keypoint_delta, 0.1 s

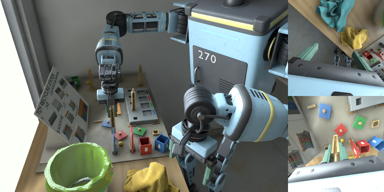R -140 608 804, 0 100 -1, 99 0 17, 19. L 129 502 424, 0 100 0, -65 0 76, 110. Base. Camera 771, 0 54 84, 100 -1 0

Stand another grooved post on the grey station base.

R529495539520499504483499498 L500500500 B500500500
